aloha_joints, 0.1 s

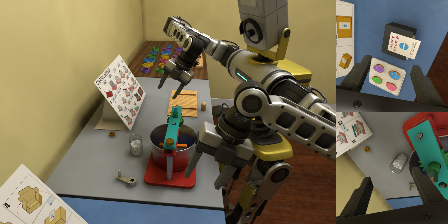R joints 116 31 -92 126 -90 98 41, 376 -105 281, 42 -16 -89, -69 57 -43, 64. L joints 124 85 -99 115 -87 92 -80, 404 390 302, 38 -1 -93, -87 33 -36, 64. Torso joints 469. Base. Camera 567 745 705, -19 -84 -52, -98 22 0
[2.173, 1.484, -1.732, 2.003, -1.525, 1.608, -1.388, 0.58, 2.022, 0.545, -1.607, 2.202, -1.570, 1.705, 0.709, 0.58, 0.469, 0.000, 0.000, 0.000]

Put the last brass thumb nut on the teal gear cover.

[2.172, 1.483, -1.732, 2.003, -1.525, 1.608, -1.387, 0.58, 1.962, 0.554, -1.664, 2.147, -1.681, 1.667, 0.814, 0.58, 0.469, 0.000, 0.000, 0.000]
